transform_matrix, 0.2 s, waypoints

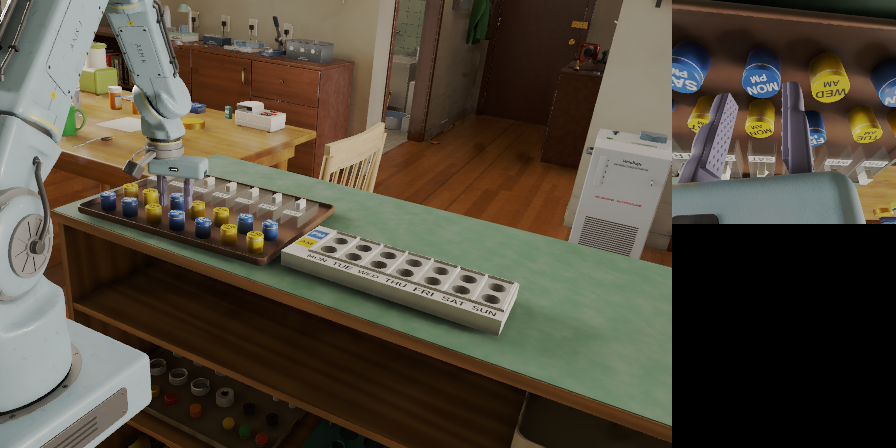R 514 170 64, 0 0 -100, -36 93 0, 37. Base. Camera -247 -546 469, 83 39 -39, 45 -89 8
matrix: -0.934 -0.357 0.000 0.514 -0.357 0.934 0.000 0.170 0.000 0.000 -1.000 0.064; gripper: 0.037
base: 0.000 0.000 0.000

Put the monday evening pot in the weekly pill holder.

matrix: -0.934 -0.357 0.000 0.515 -0.357 0.934 0.000 0.170 0.000 0.000 -1.000 0.056
